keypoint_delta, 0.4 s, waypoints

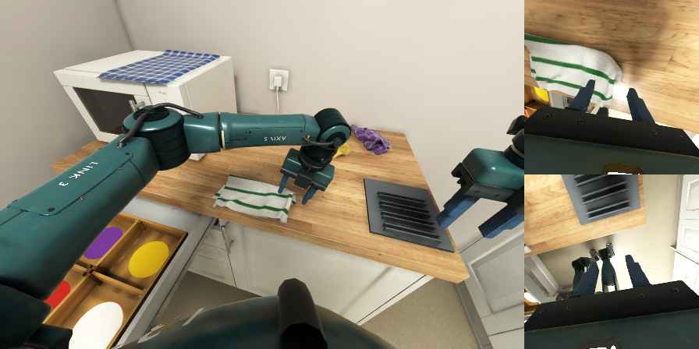R 325 265 176, 0 100 0, 95 0 -32, 48. L 83 386 351, -22 97 9, 91 23 -35, 58. Base. Head 8 42. Camera 587, 0 67 74, 100 0 0

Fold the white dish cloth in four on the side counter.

R499500500501500500501500500 L451469520542499484499508498 B500500500 E501500
